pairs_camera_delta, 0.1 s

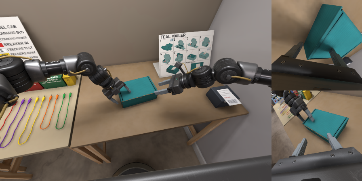R 125 -12 598, -76 22 61, 39 -61 69, 69. L -79 36 677, 47 53 71, 73 -68 2, 93. Base. Camera 610, 0 -64 -77

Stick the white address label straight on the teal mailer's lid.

R: position x=+23 y=+3 z=-2 rotation rx=-4.0 ry=+0.5 rz=+9.3 grip=-3 | L: position x=+0 y=+4 z=+3 rotation rx=-0.8 ry=-0.6 rz=+0.7 grip=-1 | base forward=+0 left=+0 turn_left=+0.0
